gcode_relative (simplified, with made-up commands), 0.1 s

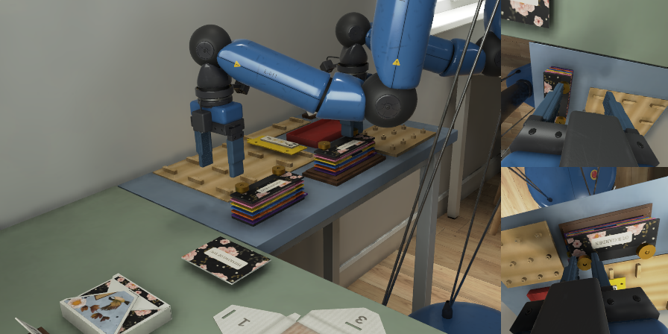R 329 28 74, 0 0 -100, 3 100 0, 26. L 369 401 100, 0 0 -100, 100 0 0, 75. Base. Camera -392 1066 504, 66 -65 -38, -71 -70 -6

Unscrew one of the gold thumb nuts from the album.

T1 G91 G1 X0.0 Y0.0 Z0.0 A0.0 B0.0 C11.1 S0.0
